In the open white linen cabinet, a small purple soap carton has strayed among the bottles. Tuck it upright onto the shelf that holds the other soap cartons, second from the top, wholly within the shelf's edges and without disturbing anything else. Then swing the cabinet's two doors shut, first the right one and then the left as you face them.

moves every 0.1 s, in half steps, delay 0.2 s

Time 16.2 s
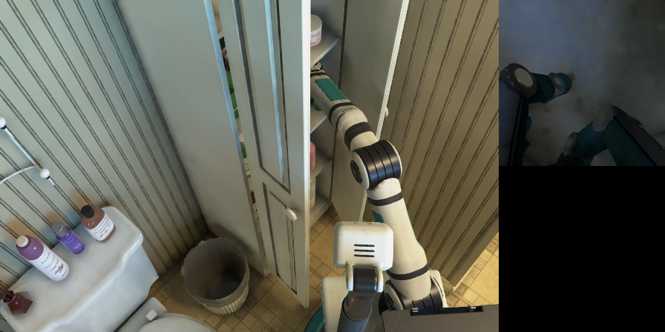C559 R469801536423517562563504577061t500472647i480507593m517523647r465548647l444482647e551768403

R496504506485500506500
R498502505487498506500
R500504504487498506500
R500504504487500506500
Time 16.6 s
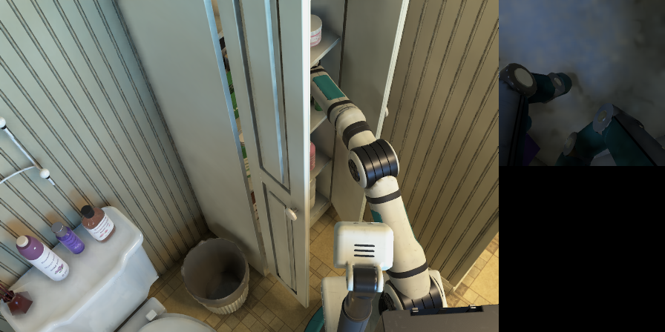C559 R468803538422520559562515577061t500472647i480507593m517523647r465548647l444482647e550771406

R500502504488500507500
R500504504490500507500
R500504504489500505500
R499502503489500505500
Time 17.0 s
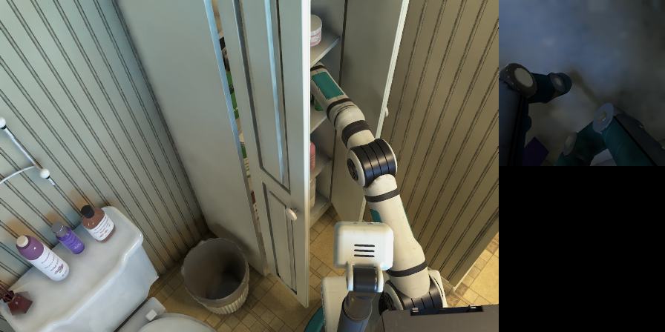C559 R467805539421522557561525575061t500472647i480507593m517523647r465548647l444482647e550774408

R502504504489500505500
R502504504489502505500
R501502502489502505500
R500502500489500505500
